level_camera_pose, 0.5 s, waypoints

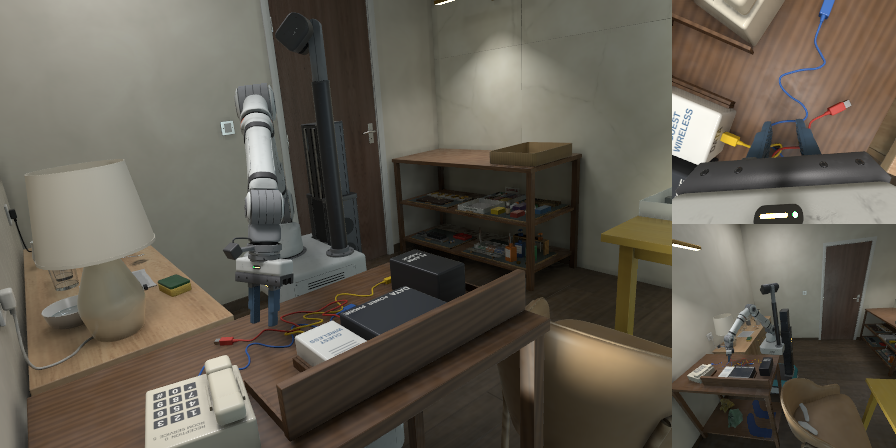R -193 413 837, -12 97 -22, -89 -1 47, 34. Base. Camera 479, -3 27 96, 99 11 0
R452603459488597478411499547034 B500500500

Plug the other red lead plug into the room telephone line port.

R439604463475597491463499593034
